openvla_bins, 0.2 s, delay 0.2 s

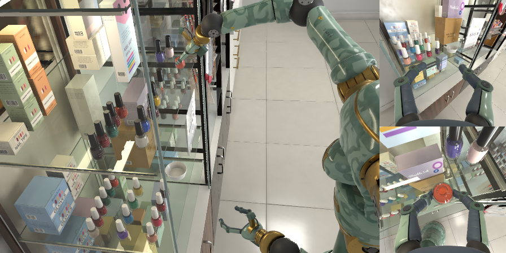R -30 -210 1114, -55 43 71, 43 -58 69, 21, tips 0 -16 96, 0 16 96. L 105 229 910, -63 -32 71, 76 -45 48, 46, tips 0 28 96, 0 -28 97. Camera 1855, -7 -78 -62

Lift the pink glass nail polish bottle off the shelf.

161 131 118 127 121 122 18 128 128 128 128 128 128 129 128 128 128 128 128 141 128 128 128 128 128 128
